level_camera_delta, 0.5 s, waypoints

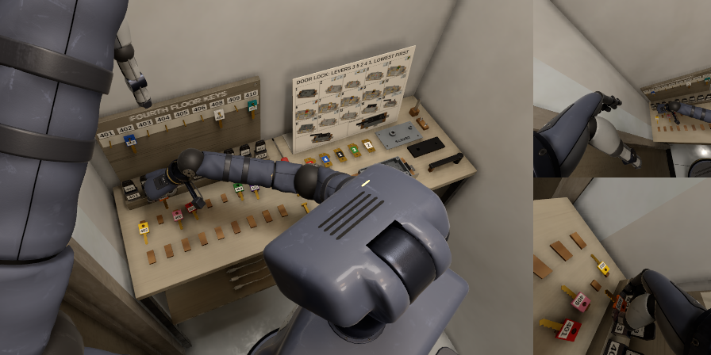R -299 981 571, -13 93 33, -92 1 -40, 13, tips 15 27 124, 16 66 125, 7 44 67, -10 41 60, -21 40 54. L -175 300 339, 0 100 0, 73 0 -69, 96, tips 15 12 123, 21 -106 124, 4 -106 125, -13 -107 122, -28 -104 102. Base. Camera 1061, 1 84 55, 100 -1 0

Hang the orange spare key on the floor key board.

R543439537557501525487t501507498i501493498m500500497r500501498l500500499 L500500500500500500500 B500500500
